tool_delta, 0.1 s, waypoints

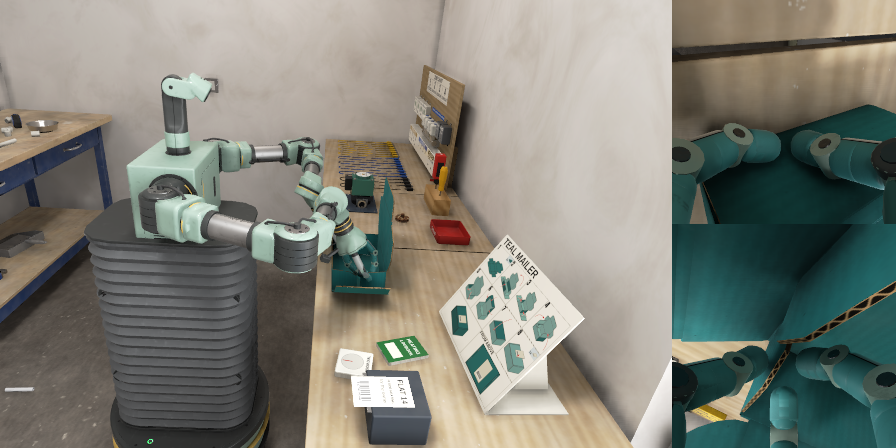R 131 659 1109, 50 87 -3, 1 3 100, 20, tips 0 -20 147, 15 9 147, -15 9 146. L 74 694 1334, 54 84 1, 72 -47 51, 16, tips 0 14 142, 11 -5 141, -19 -11 145. Base. Camera 721, 3 42 91, 100 -6 0

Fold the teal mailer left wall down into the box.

R478524444500499500499t500502500i499500499m500500500 L501500501500500500485t499496498i491496497m522514486 B500500500
